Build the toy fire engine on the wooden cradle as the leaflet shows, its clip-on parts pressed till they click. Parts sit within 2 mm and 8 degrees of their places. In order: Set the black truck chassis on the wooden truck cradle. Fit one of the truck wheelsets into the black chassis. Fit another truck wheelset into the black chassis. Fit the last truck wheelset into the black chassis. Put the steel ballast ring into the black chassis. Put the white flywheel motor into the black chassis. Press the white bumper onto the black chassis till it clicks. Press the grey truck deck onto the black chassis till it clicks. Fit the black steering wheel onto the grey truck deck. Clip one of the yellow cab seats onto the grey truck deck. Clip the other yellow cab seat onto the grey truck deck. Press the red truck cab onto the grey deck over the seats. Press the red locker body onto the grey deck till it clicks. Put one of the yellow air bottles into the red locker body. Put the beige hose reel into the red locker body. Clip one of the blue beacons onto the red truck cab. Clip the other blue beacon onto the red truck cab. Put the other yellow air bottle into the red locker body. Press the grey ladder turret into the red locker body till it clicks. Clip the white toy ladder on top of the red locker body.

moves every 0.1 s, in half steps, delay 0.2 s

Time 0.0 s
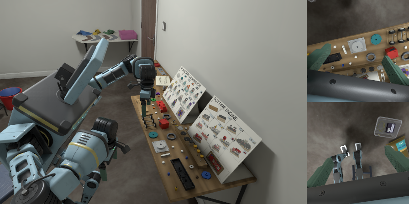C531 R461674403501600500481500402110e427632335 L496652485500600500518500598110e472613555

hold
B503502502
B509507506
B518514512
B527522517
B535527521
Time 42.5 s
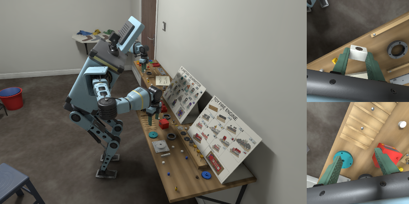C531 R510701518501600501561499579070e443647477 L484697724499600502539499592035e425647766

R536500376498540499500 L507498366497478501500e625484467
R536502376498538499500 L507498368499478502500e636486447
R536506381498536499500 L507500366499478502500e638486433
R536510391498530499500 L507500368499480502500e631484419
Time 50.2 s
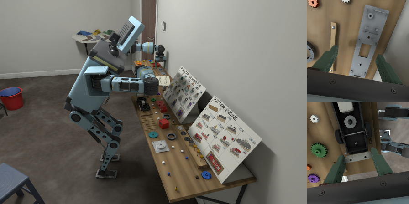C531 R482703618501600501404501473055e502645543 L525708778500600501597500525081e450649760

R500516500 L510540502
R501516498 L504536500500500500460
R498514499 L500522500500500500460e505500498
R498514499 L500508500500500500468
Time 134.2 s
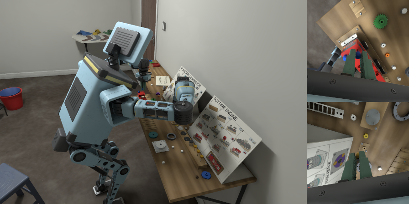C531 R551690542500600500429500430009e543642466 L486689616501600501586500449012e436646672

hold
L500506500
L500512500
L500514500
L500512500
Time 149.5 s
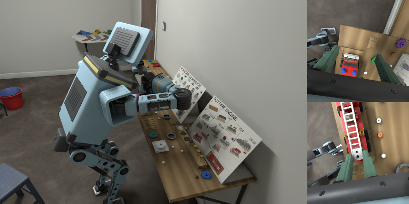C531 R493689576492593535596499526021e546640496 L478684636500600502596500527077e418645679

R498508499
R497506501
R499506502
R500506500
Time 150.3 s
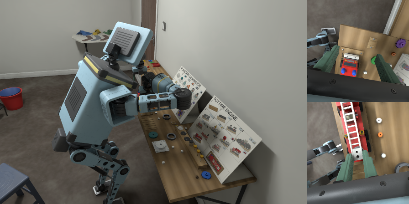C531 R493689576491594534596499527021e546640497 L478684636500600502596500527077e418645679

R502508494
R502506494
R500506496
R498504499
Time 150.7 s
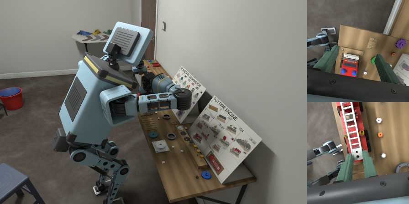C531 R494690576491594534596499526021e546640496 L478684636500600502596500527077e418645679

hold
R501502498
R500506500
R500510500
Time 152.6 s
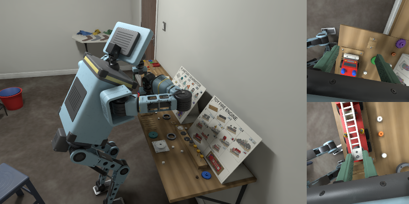C531 R494691576491593534596500527021e546642496 L478684636500600502596500527077e418645679

R500500500500500500509
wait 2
R500498500
R500480500
R503462497
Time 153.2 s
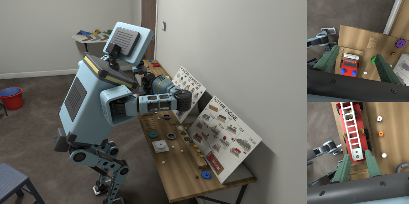C531 R494691576491593534596500527031e546642496 L478684636500600502596500527077e418645679

R518454477500506500500
R534454456500510500500
R542454444500514500500
R544454443500514500540e490478417
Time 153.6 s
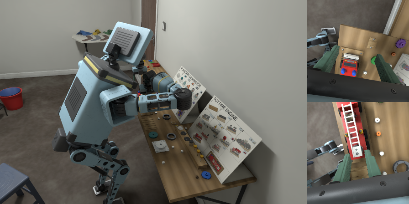C531 R496683572492593535597500524030e546637488 L478684636500600502596500527077e418645679

R542460448500512500540
R538466451500512500540
R533478458500510500530
R525490467500508500500
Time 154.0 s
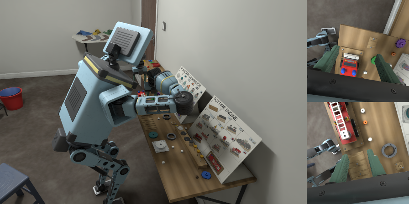C531 R506673560495593536599500514054e543634471 L478684636500600502596500527077e418645679

R514498482
hold
hold
hold
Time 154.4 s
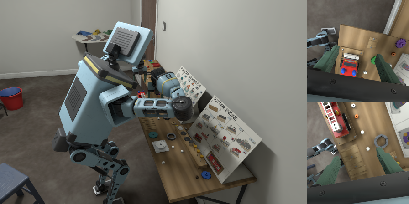C531 R510671554497593536600500509077e541635464 L478684636500600502596500527077e418645679

hold
hold
R500500500
hold
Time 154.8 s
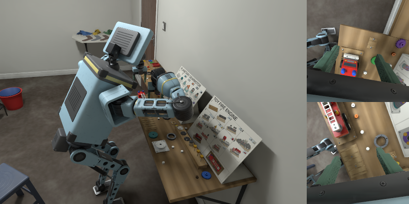C531 R510671554497593536600500509077e541635465 L478684636500600502596500527077e418645679

hold
hold
hold
hold
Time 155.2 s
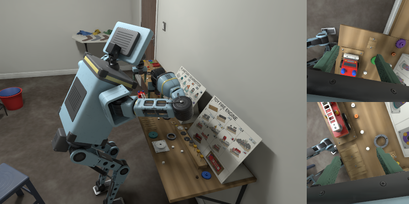C531 R510671554497593536600500509077e541635465 L478684636500600502596500527077e418645679

hold
hold
hold
hold
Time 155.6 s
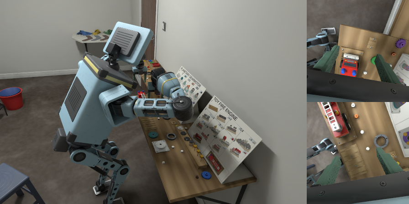C531 R510671554497593536600500509077e541635465 L478684636500600502596500527077e418645679

done
